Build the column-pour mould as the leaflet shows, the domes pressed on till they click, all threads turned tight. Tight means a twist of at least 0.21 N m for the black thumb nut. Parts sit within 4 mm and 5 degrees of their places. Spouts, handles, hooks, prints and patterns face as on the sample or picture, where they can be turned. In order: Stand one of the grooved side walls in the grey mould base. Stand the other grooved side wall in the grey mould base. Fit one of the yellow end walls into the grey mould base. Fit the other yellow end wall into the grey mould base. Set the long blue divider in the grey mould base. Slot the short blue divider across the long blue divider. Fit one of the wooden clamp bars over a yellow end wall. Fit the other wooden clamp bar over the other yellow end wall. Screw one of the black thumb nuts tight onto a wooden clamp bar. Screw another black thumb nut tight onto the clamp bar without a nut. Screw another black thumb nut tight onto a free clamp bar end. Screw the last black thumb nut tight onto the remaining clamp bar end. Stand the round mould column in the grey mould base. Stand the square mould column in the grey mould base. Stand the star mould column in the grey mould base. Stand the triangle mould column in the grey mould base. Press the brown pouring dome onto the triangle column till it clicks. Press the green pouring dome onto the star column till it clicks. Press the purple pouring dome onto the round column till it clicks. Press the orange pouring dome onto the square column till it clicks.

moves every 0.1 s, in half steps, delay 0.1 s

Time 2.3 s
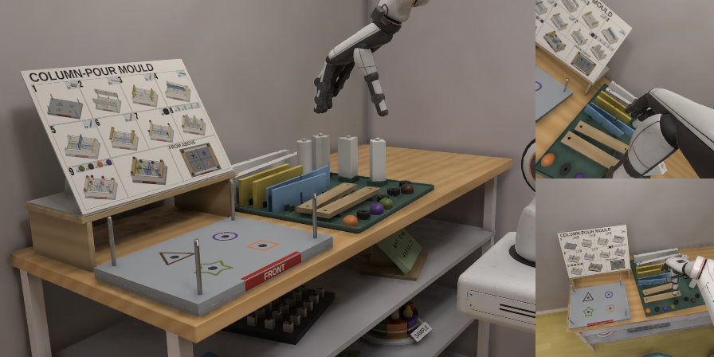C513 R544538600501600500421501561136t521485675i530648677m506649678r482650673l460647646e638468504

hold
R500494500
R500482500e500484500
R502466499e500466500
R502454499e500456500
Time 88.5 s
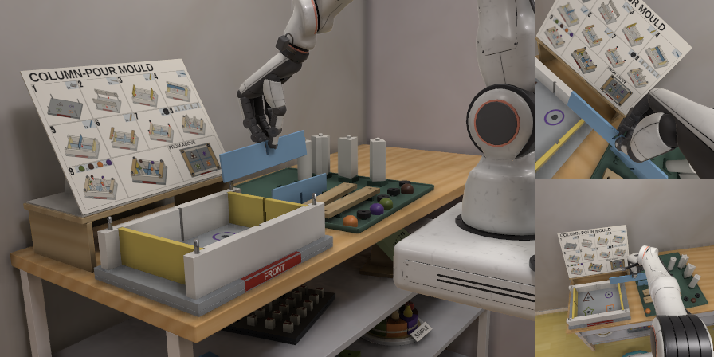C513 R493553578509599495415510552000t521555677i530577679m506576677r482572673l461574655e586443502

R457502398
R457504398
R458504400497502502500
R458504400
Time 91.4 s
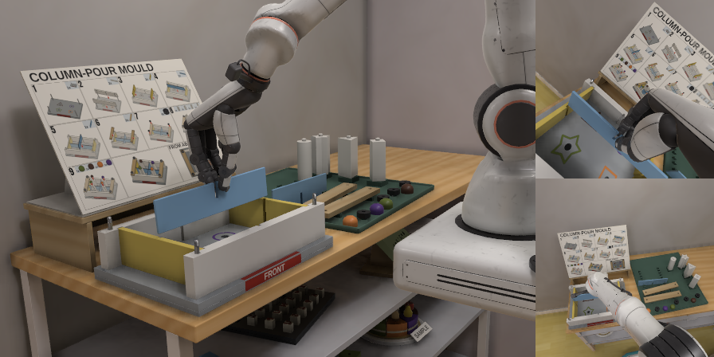C513 R473561527502600498413502550000t521555677i530577679m505576677r483571673l461574655e589442494

hold
hold
hold
R503502500
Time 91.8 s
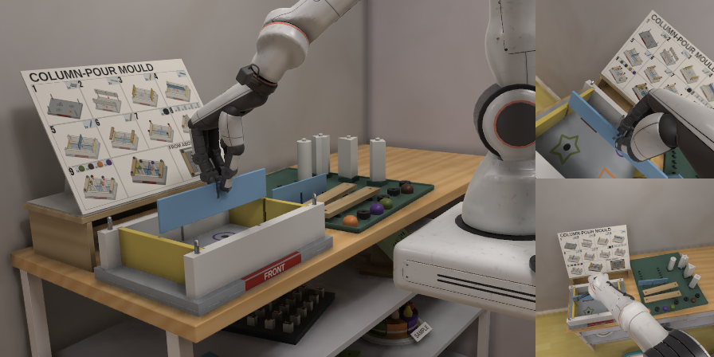C513 R473562527500600499413500549000t521555677i530577679m505576677r483571673l461574655e590442494

R500506500
R500508500
R500510500501500502500
R503508500
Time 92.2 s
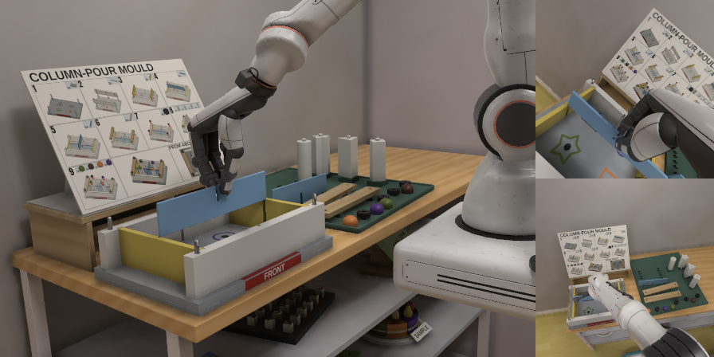C513 R473563527499600499413500549000t521555677i530577679m505576677r483571673l461574655e589443494

R503506500
hold
hold
hold
R503504500
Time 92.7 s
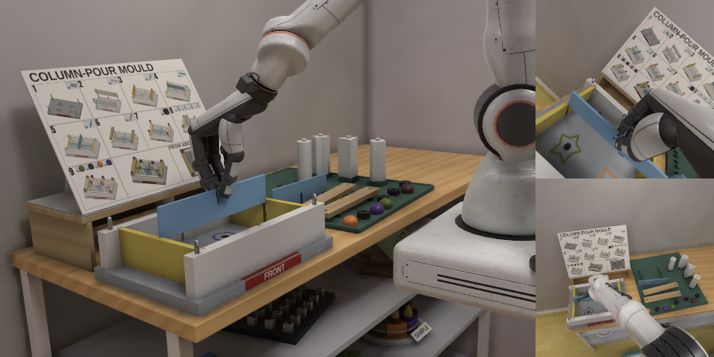C513 R473565527499600500413499549000t521555677i530577679m505576677r483572673l461574655e588443494

R503512500
R502522499
R502530499
R503536500
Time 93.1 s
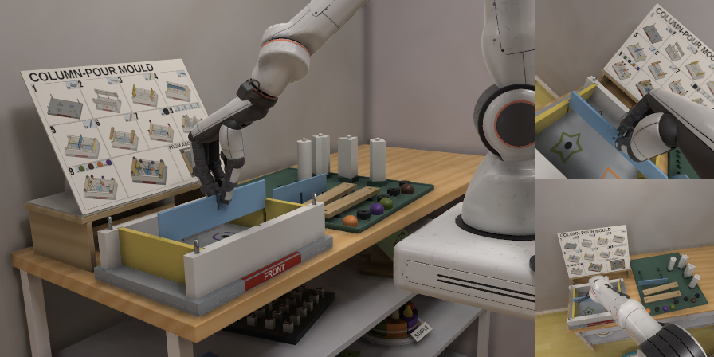C513 R473569527499600500413499549000t521555677i530577679m505576677r483572673l461574655e585443495

R503538500
R503538500
R503532500
R501524502
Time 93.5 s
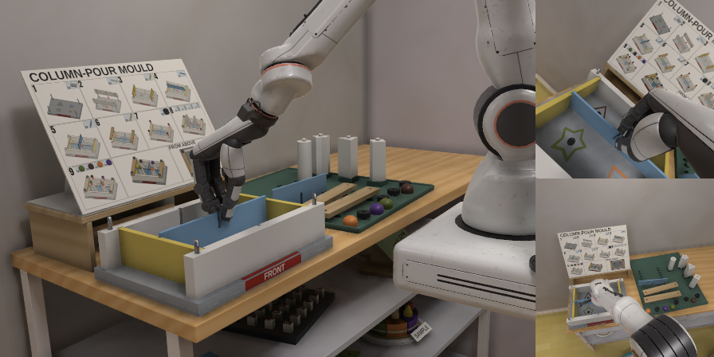C513 R473578526499600499413500549000t521555677i530577679m505576677r483571673l461574655e579444497

R501516502
R501508502
R503502500
R503500500
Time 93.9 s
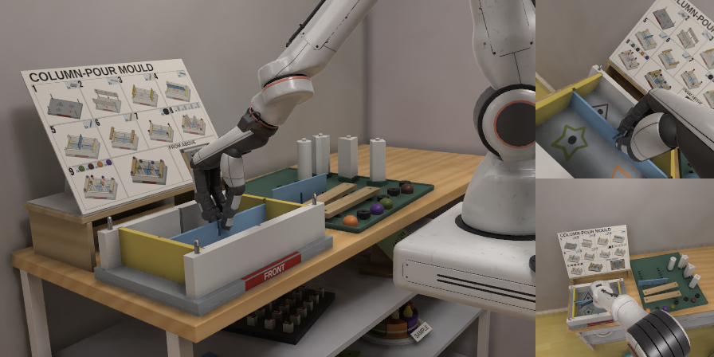C513 R473580527499600499413500549000t521555677i530577679m505576677r483571673l461574655e577444497

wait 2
Rt499512496i500492497r500498499
Rt500504499i500497499m500499500r500499500
Rt500499500i500501500m500501500r500501500
Rt500499500m500502500r500502500l500502500
Rt500498500i500502500m500502500r500502500l500503500
Rt500498500i500502500m500503500r500503500l500504500
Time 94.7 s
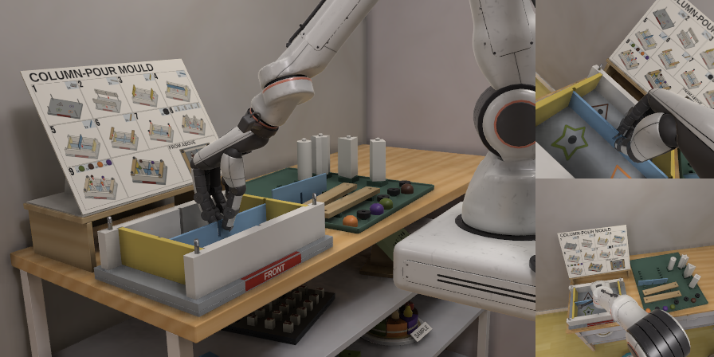C513 R473580527499600500413499549004t521553677i530579679m505578677r482573673l461576655e577444497

Rt500495500i500506500m500505500r500507500l500507500
Rt500497499i500505499r500510500l499510500
Ri500503499m500503500l500508500
Rr500505500
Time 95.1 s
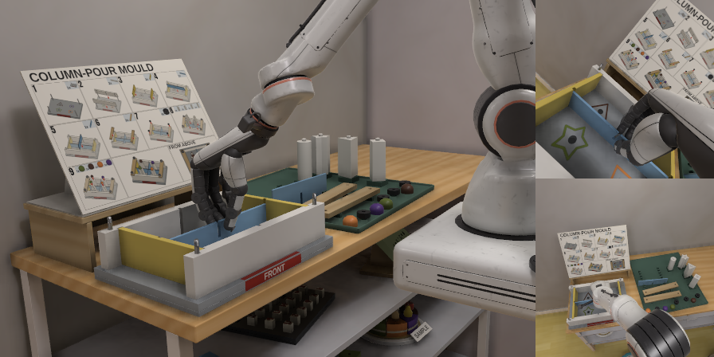C513 R473580527499600499413499549013t521549676i530584678m505582677r482582673l460585655e577444497

Ri500499500
R503492500
R503484500
R506474508
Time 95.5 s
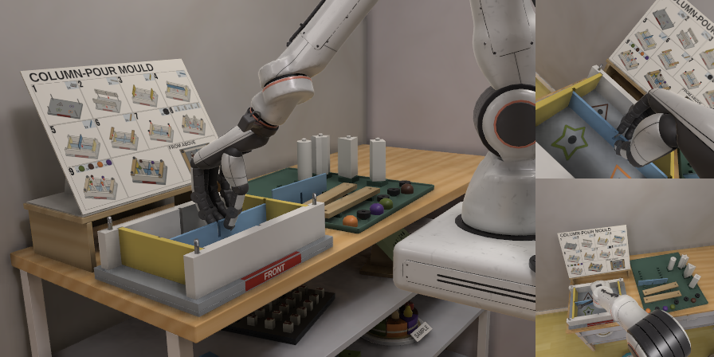C513 R473579527499600500413499549012t521550676i530583678m505583677r482584673l461586655e578444497

R509470516
R516468530498502501500
R526470543
R533472560501502502500
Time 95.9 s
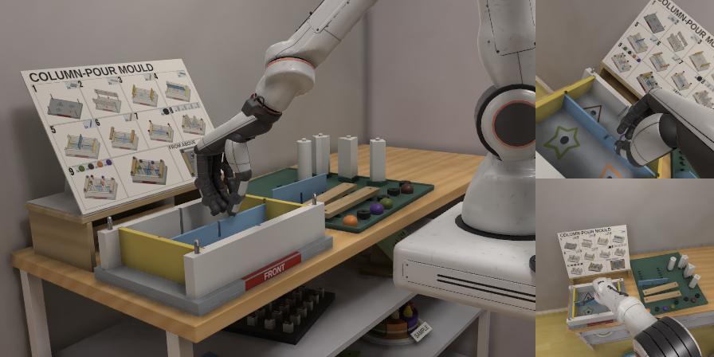C513 R476573533498600499413499550012t521549676i530583678m505583677r482584673l461586655e584443496

R537478569504502502500
R538486571
R536494565501502502500
R532496563501504502500
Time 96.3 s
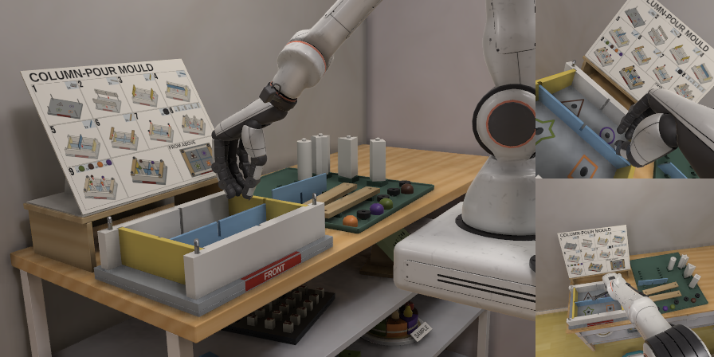C513 R483570547497600500414497551012t521550676i530583678m505583677r482584673l461586655e588443496

R534498562
R533498560503502500500
R533500560
R534502562503502500500
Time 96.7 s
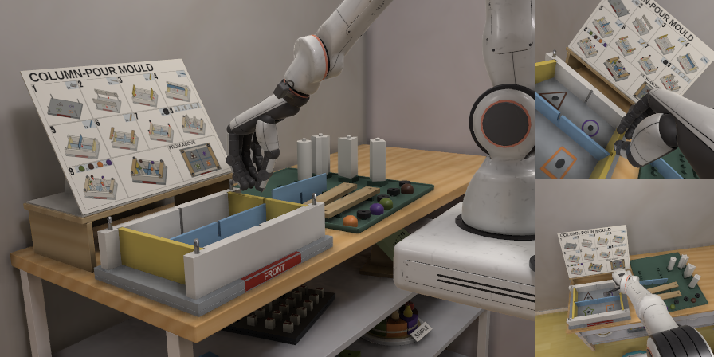C513 R489569559496600501415496553012t521549676i530583678m505583677r482584673l461586655e588443498

R535504566503502500500
R536506568503502500500
R542508576504502502500
R547510587504502502500
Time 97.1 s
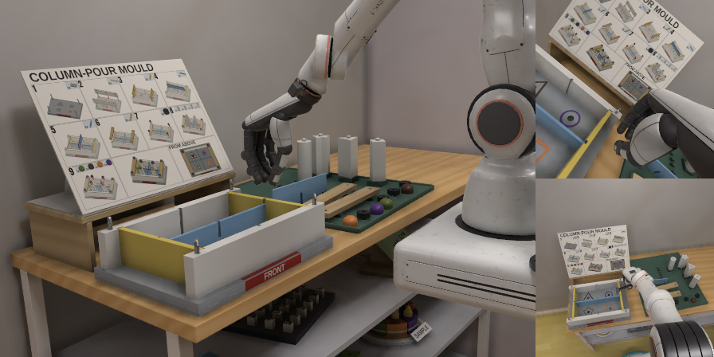C513 R497571574495600502416495554012t521549676i530583678m505583677r482584673l461586655e587443502

R551510596504504502500
R550510595
R551510596504504502500
R550510595504504502500
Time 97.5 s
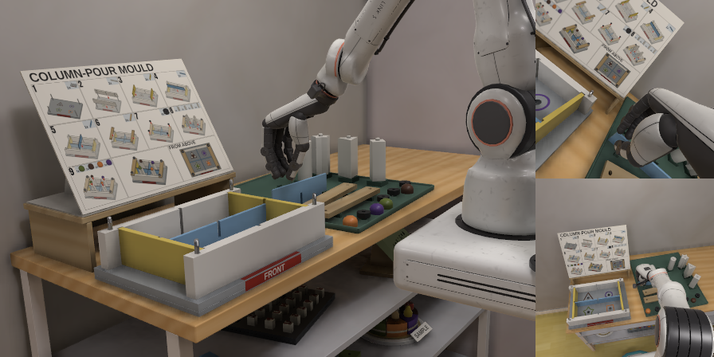C513 R507573595493600503417492556012t521550676i530583678m505583677r482584673l461586655e584445512

R549510590504504502500
R543508582503504500500
R537506569503504500500
R529504555
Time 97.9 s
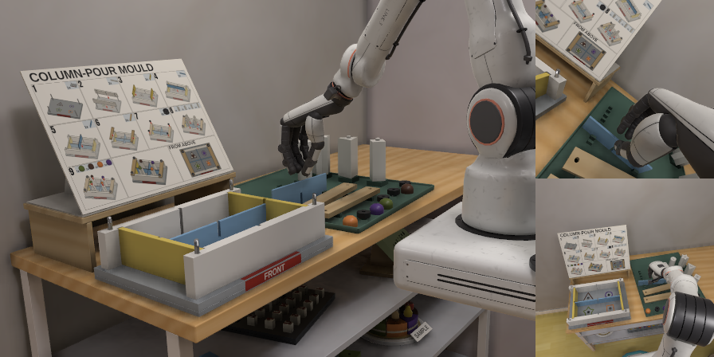C513 R516575613492600504419491558012t521550676i530583678m505583677r482584673l461586655e583448522

R522502538504502499500
R516500526
R508500511503502500500
R504500502
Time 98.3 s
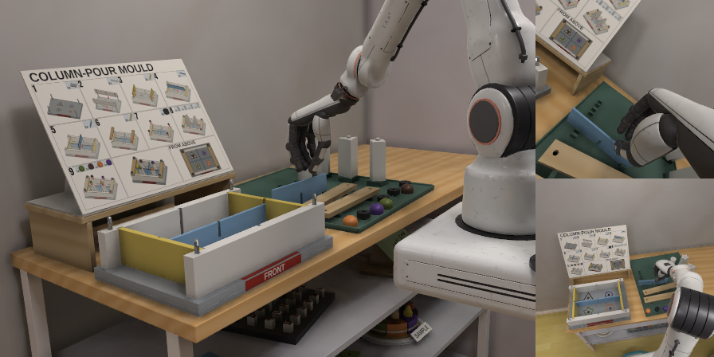C513 R520576620492599506419490558012t521550676i530583678m505583677r482584673l461586655e583450526

R502498499
hold
hold
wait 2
R499498496
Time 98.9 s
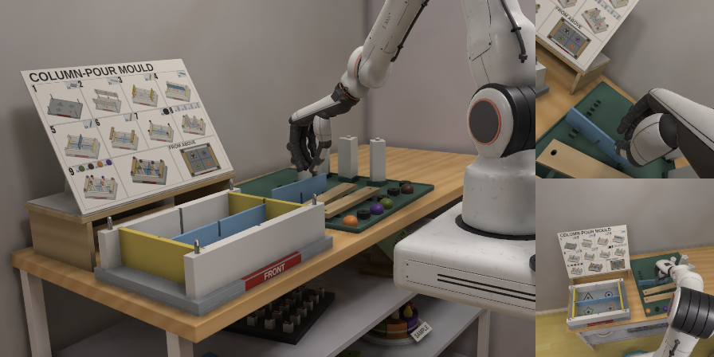C513 R520576620492599506420490559012t521549676i530583678m505583677r482584673l461586655e583450526

hold
hold
R500500497
R500506497
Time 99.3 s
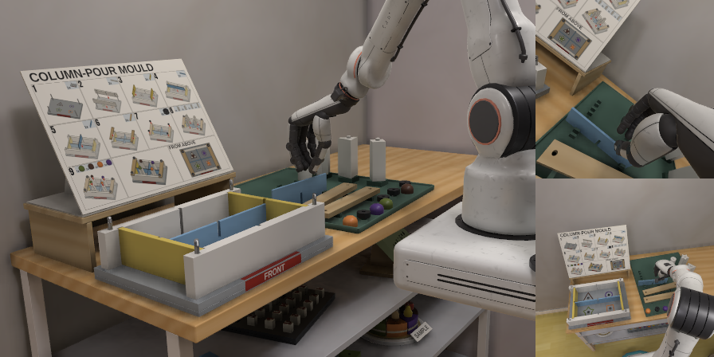C513 R520576620492599506420489559012t521550676i530583678m505583677r482584673l461586655e583450526

R502512499
R502520499
R502524499
R503526498
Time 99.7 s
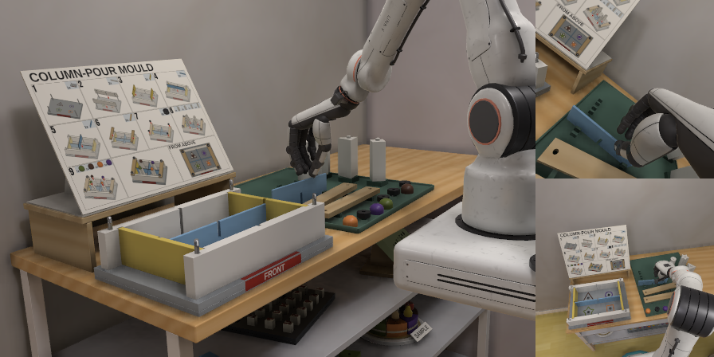C513 R520580620492599506420490559012t521549676i530583678m505583677r482584673l461586655e582451528

R503522498
R502516499
R500510500
hold
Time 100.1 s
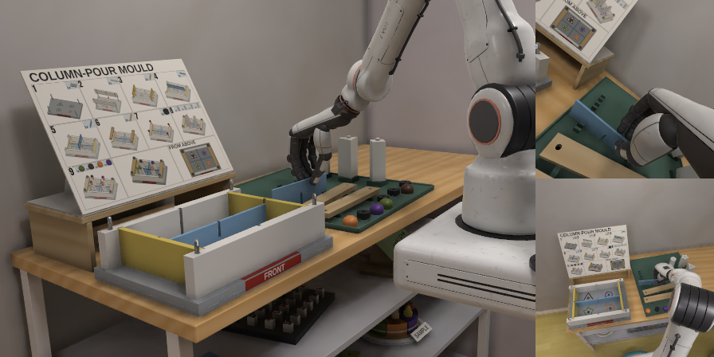C513 R520584619492599506420490559012t521549676i530583678m505583677r482584673l461586655e581452531

R502500499
hold
hold
Rt500501500i500498500m500498500r500497500l500498500
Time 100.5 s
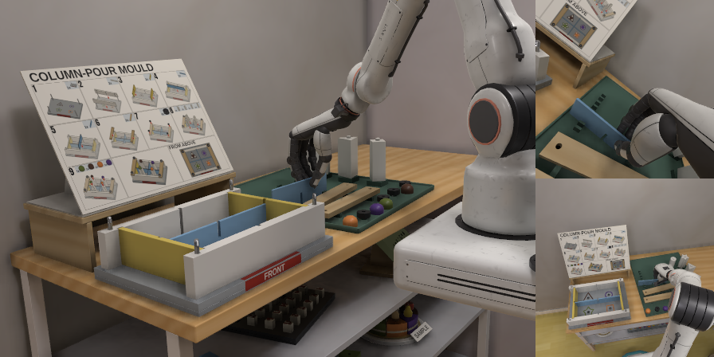C513 R520585620492599506420490559012t521550676i530583678m505583677r482584673l461586655e581452531

Rt500503500i500496500m500496500r500495500l500496500
Ri500496500
Rt500503500i500495500m500496500r500495500l500496500
Rt500503500i500495500m500496500r500495500l500496500
Ri500497500m500496500r500495500l500496500
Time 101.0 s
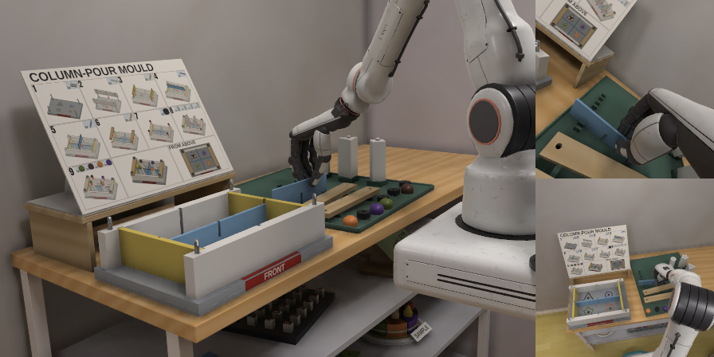C513 R520585620492599506420490559005t521552676i530579678m505578678r482578673l461582655e581452531

Rt500499500m500499500r500496500l500495500
Rt501506498i500496498r500497500l500496500
Rt501514496i499492497m501498499
Rt502520493i499490496m501496498
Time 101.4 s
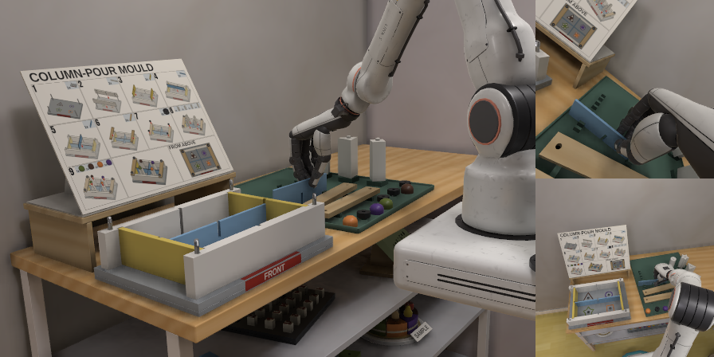C513 R520585620492599506420490559003t522552676i530577678m505576678r482574673l461576655e581452531

Rr500497499
R500492497i499488496m500495498r501496498l500498500
R499482496500498500500
R496472491500496500500
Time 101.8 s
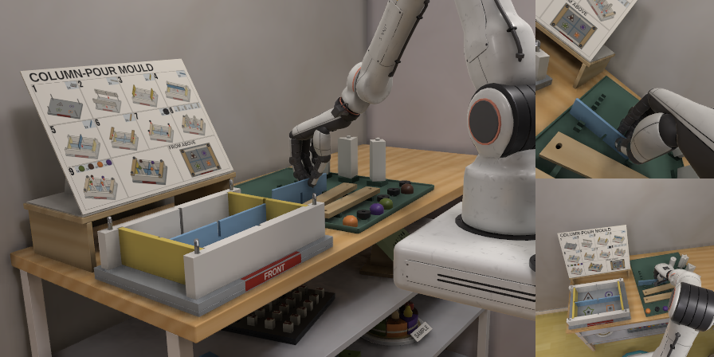C513 R520584619492599506420490558001t522555676i530577678m506576677r482573673l461575655e582452530

R492464486500492500500m500496498r500498499
R487454475500488500500
R481448462500482500500
R472446451498476501500
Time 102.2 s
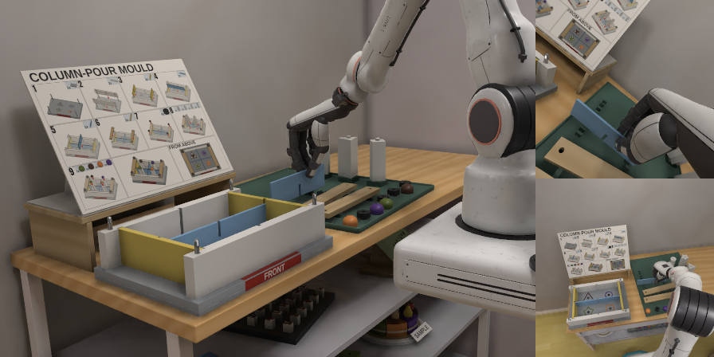C513 R517576616491599506415489552000t522554676i530577678m506575677r482572672l461574655e583449523

R467446443498470501500
R461446432500466500500
R461450427499462498500
R457452425497460500500
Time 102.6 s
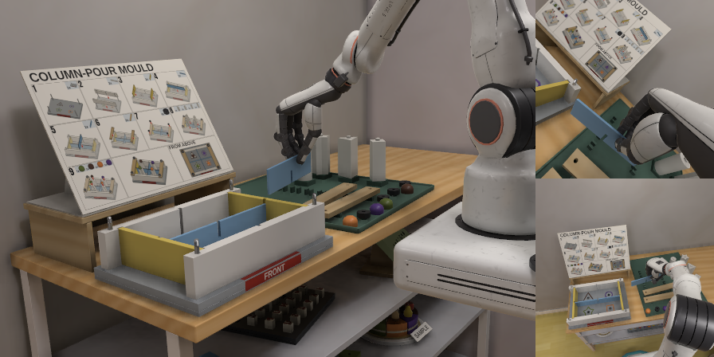C513 R510564603490599505406489532000t522554676i529577678m506575677r482572672l461574655e585446515

R455454426497462500500
R457460425497462502500
R457464425497460502500
R458472427497462500500
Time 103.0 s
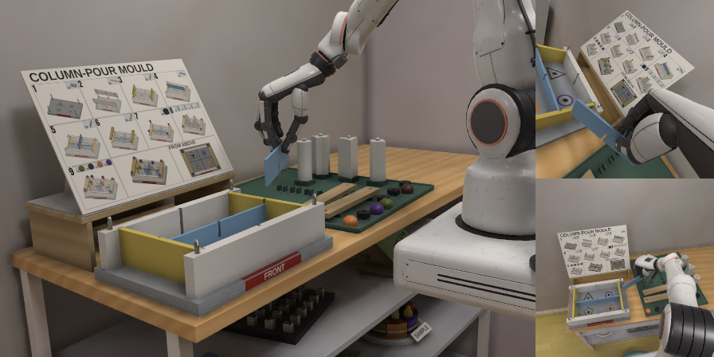C513 R500555587490599502401490504000t522554676i529577678m506575677r482572672l461574655e585445511

R455478426497462500500
R456486424497460502500
R458492427497462502500
R456496428497462500500
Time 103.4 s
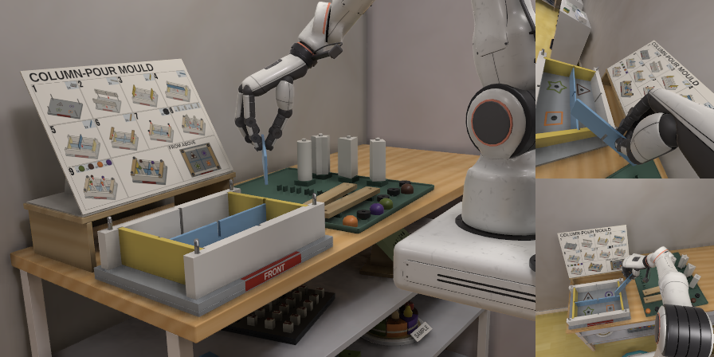C513 R491551571490599499404490475000t522554676i529577678m506575677r482572672l461574655e582445510

R455498426497462500500
R455500426497462502500
R457502425497462502500
R457504425498460501500t500518494
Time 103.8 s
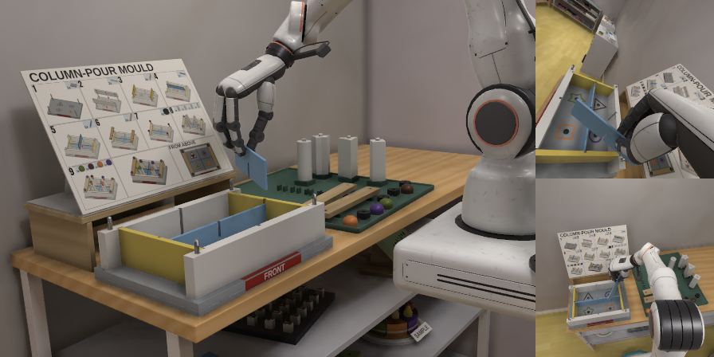C513 R482551555491600496414490450000t522554676i529577678m506575677r482572672l461574655e577446512

R457506425498460501500
R460512430498464501500
R461516435497466500500
R467520443497470500500
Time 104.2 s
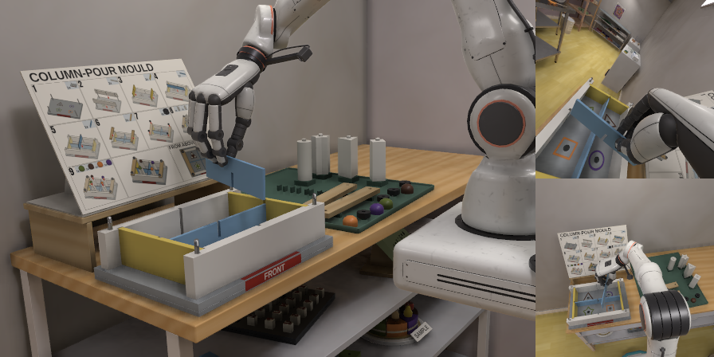C513 R472554540493600494432491427000t521554676i529577678m506575677r482572672l461574655e568449514

R474522452497476502500
R480522465497484502500
R487518475498488501500
R494514485
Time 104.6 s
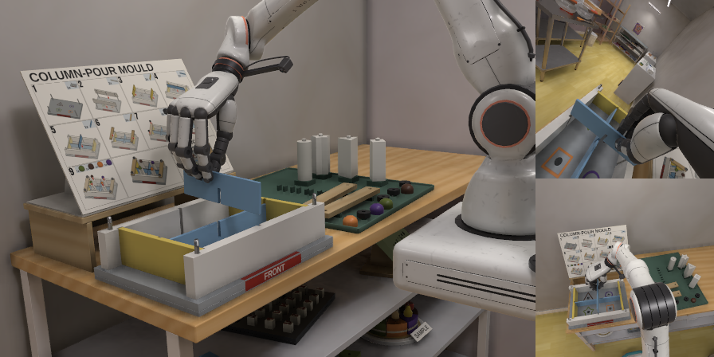C513 R467559530495600492445490417000t521554676i529577678m506575677r482572672l461574655e561452515

R501510494498498501500
R503504500
R503500500
hold
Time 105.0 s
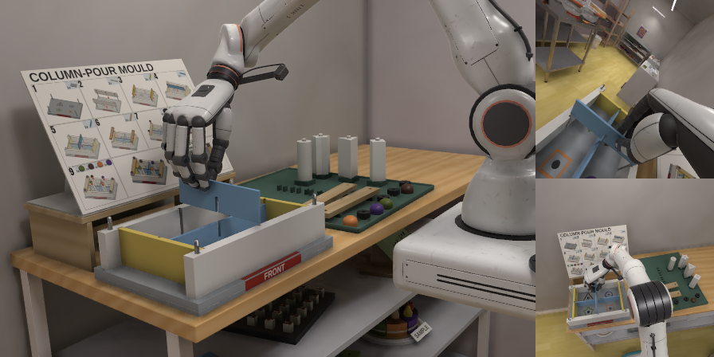C513 R466561529495599491447489416000t521554676i529577678m506575677r482572672l461574655e560453516

hold
R503498500
hold
R504498502
R504498502
R504498502
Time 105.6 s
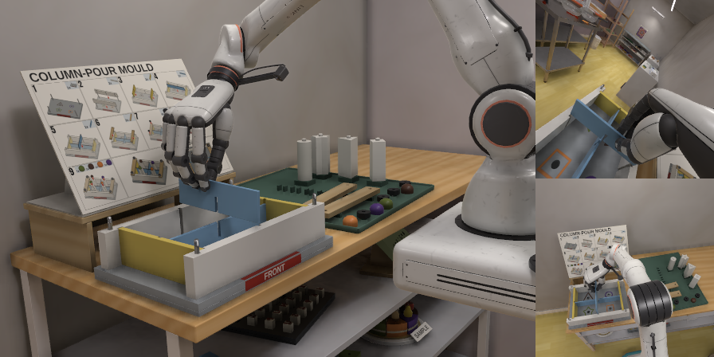C513 R466561529494599491447489416000t521554676i529577678m506575677r482572672l461574655e560453516

hold
hold
hold
R500498500502498499500
R498500501500496497500
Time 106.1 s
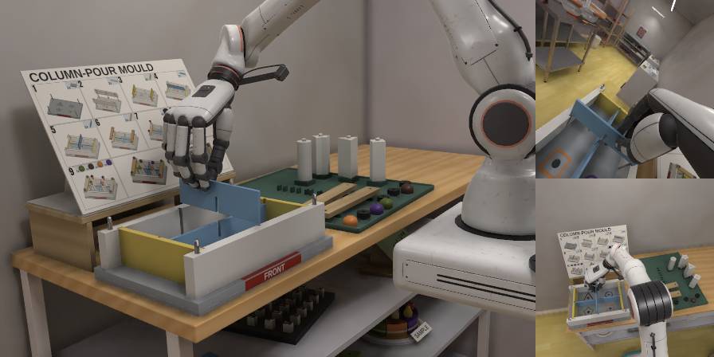C513 R466561530495599491447490416000t521554676i529577678m506575677r482572672l461574655e560453516

R497502500499496496500i499487495m500497499r500499500
R498502501497498495500
hold
hold
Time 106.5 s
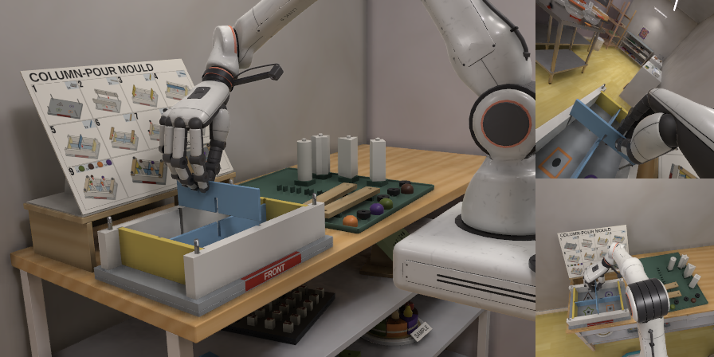C513 R465562530498599490448490415001t521554676i529577678m505575678r482573673l461574655e557455517

R503498498
hold
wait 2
R503502500501500502500
R503504500501502502500
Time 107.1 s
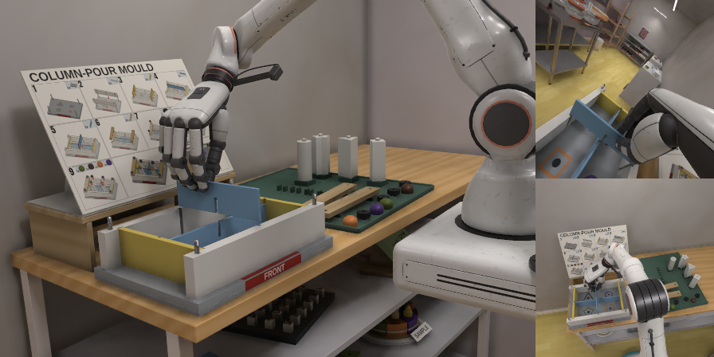C513 R465562530498599490448490415001t521554676i529577678m505575678r482573673l461574655e557455517

R503506500
R503508500
R503508500
R503506500
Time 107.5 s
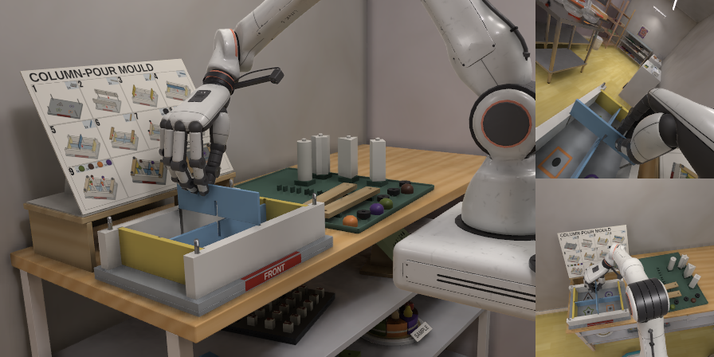C513 R465564530497599490448490415000t521554676i529577678m505575678r482573673l461574655e557455518

hold
hold
hold
hold
R503504500
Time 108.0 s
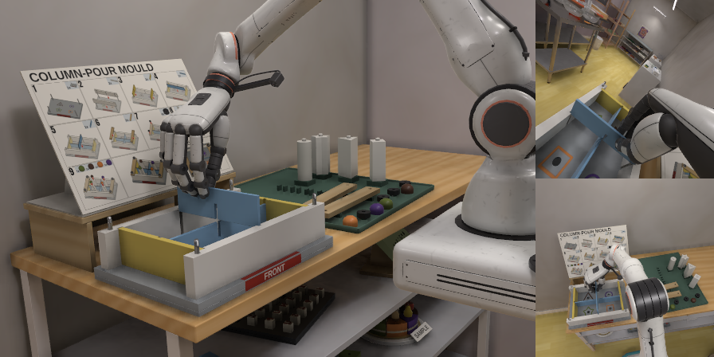C513 R465565530497599490448490415001t521554676i529577678m505575678r482573673l461574655e557455518

R503510500
R503522500
R503530500
R503534500
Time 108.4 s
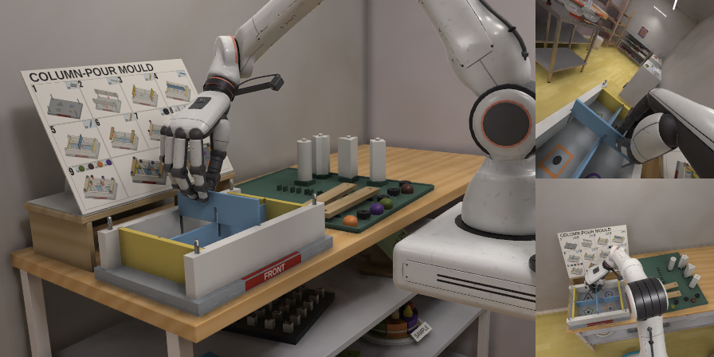C513 R465568530497599490448490415001t521554676i529577678m505575678r482573673l461574655e555456519

R503536500501500502500
R504534502
R506532501
R504524502
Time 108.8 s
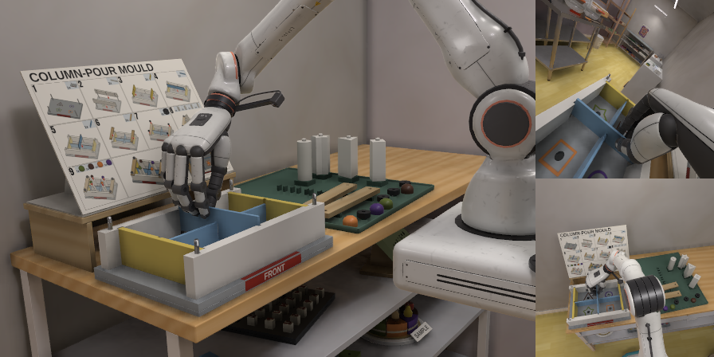C513 R465576530497599490448490415000t521555676i529577678m505575678r482573673l461574655e552459521

R503514500
R503508500
R503504500
hold
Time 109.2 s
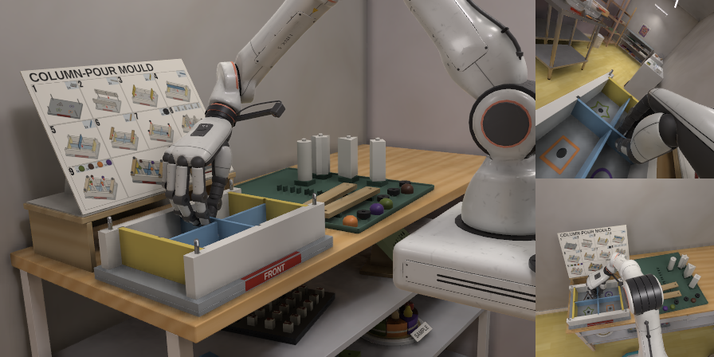C513 R465580530497599490448490415000t521555676i529577678m505575678r482573673l461574655e551459521

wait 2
Rt500509497i500493498m500498499
Rt500501500i500499500m500499500r500499500
Rt500499500i500501500m500501500r500501500l500501500
Rt500498500i500501500m500502500r500502500l500502500
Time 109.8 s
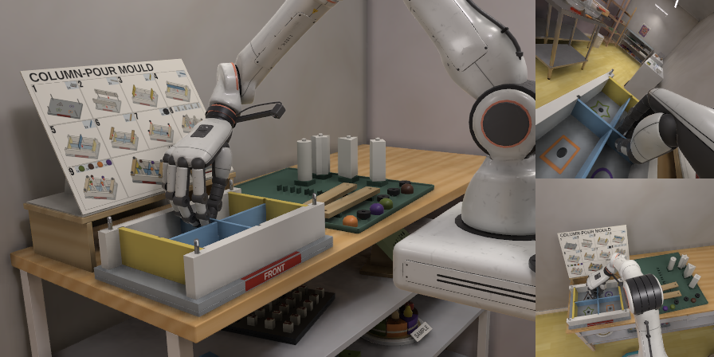C513 R465580530497599491448490415003t521553676i529579679m505576678r482573673l461574655e551459521

Rt500498499i500502499m500503499r500503500l500503500
Rt500498500i500502500m500503500r500503500l500504500
R503498500t500497500i500504499m500503500r500504500l500504500
Rt500499500
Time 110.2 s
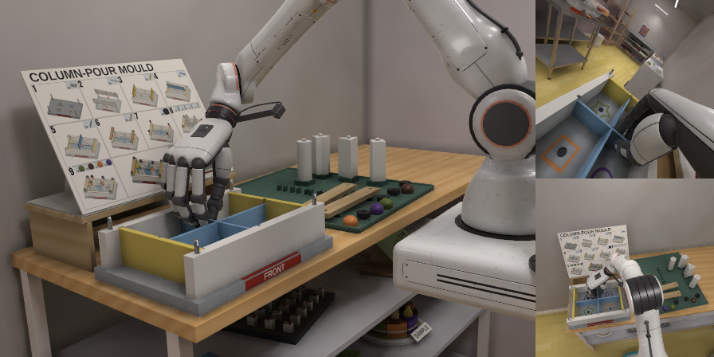C513 R465580530497599491448490415008t521551676i529581679m505580678r482577673l461578655e551459521

Rm500504500r500506500l500506500
Rr500506500l500508500
R503496500t500500501
R503488500t500499501m501501500
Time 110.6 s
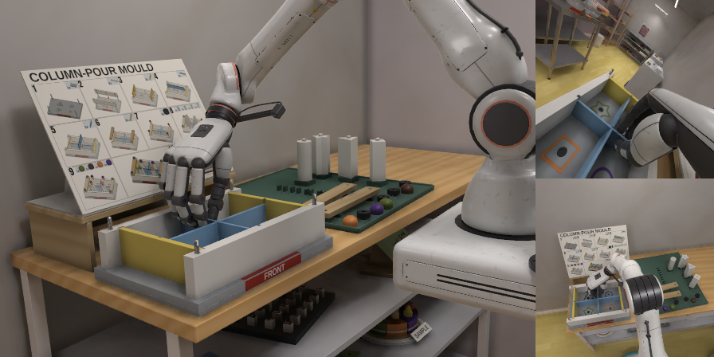C513 R465580530497599491448490415012t521550676i529584678m505583678r482584673l461586655e551459521

R503476500
R503466500
R502458499
R502456499
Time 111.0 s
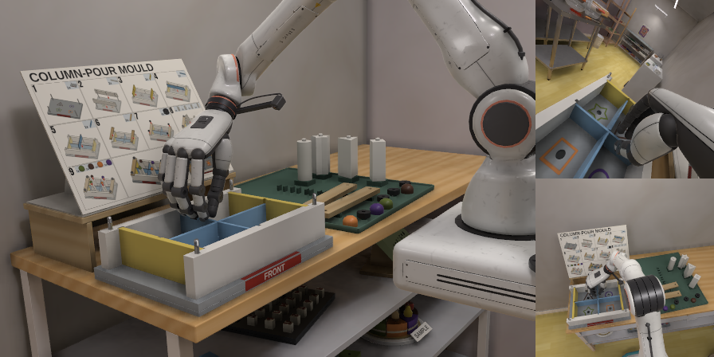C513 R465573530496599491448490415013t521550677i529584678m506584678r482584673l461587655e554457520

R503462500
R503472500
R503484500
hold
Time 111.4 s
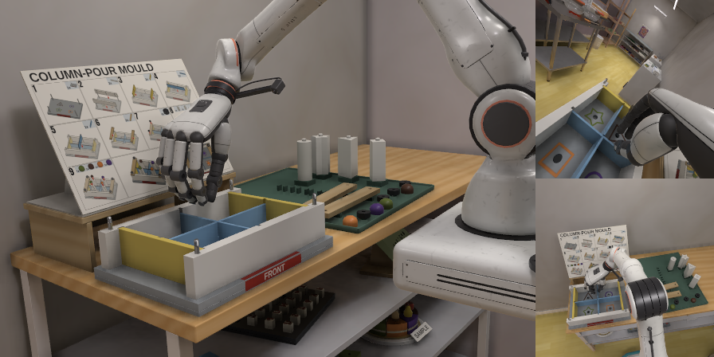C513 R465567530496600491448490415013t521550677i529584678m506584678r482584673l461587655e556456518

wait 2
Rt500498500i501503501
Rt499485503i501519504m500511503r501494496l501499500
Rt499462504i503541504m500532505r503476476l506484491
Rt500447500i503551500m502552502r504468446l510471469
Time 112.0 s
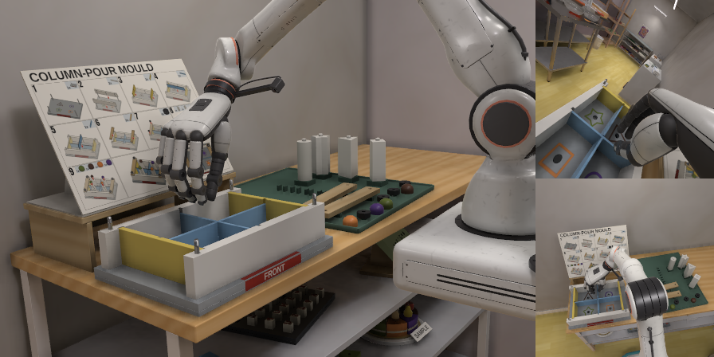C513 R465567530497599491448490415029t521542678i530595681m506589679r483581670l461586654e556456518

Rt501450495i503545495m503552497r502482436l510469444
Rm503535496r500499453l504485443
Rm501516497r500505475l500498463
Ri500503499r500502492l500502489
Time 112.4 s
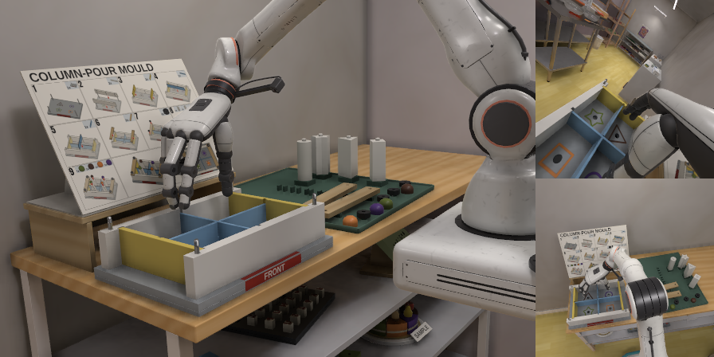C513 R465567530496599491448490415136t521487676i534647677m509647679r485557602l471553593e556456518

Rr500501496l500500497
Ri500501500r500500497l500500498
hold
Rt500507502i500495501m500499500l500501498
